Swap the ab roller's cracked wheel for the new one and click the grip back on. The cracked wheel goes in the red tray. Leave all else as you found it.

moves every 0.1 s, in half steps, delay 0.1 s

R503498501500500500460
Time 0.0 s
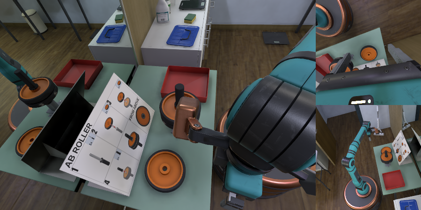C552 R526598276500600500465500406110

R500496511500500500460
R495494526500500500462
R486490554
R477486586
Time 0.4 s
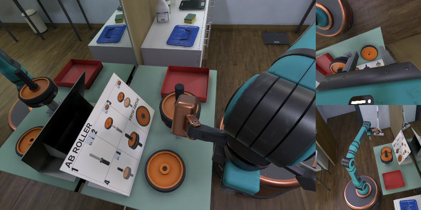C552 R525598278500600500465500406062

R469482612
R465482626
R465488630
R463494631
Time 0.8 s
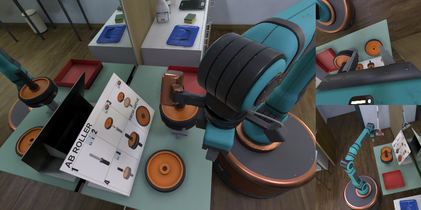C552 R519595297501600499465500406062

R463498633
R463502633
R463504633
R463506633
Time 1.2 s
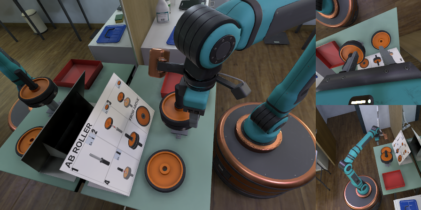C552 R513595319501600499465499406062

R462508631
R462510631
R466510619
R471508602
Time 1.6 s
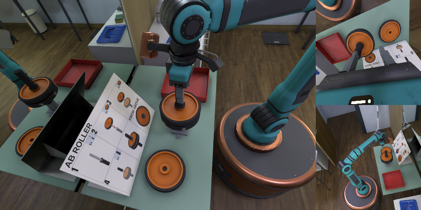C552 R506597341501600499465499406062

R480504573
R487502547
R494500524
hold
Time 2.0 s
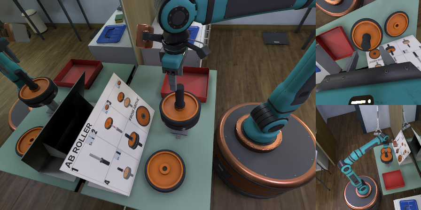C552 R502598354501600499465500406062

R501498504
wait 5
R504496500
hold
hold
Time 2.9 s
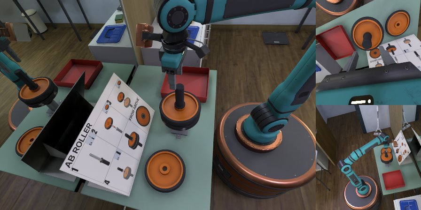C552 R502598354500600500465500406062

hold
R504500500
R508512499
R515530499
R518558497
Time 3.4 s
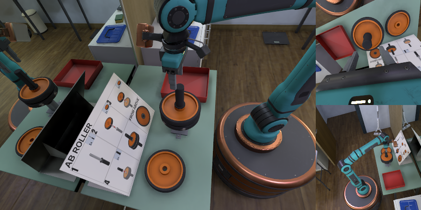C552 R502599354500600500465500406062

R519580499
R515588499
R508580499
R504558499
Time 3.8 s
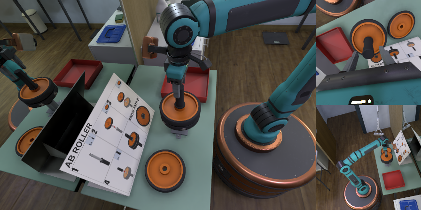C552 R505611354500600500465500406062

R503536501
R503516501
hold
hold
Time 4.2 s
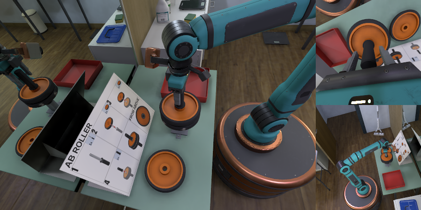C552 R505619354500600500465500406062

hold
R502498499501500502460
R502498499501500502460
R503498501500500500460
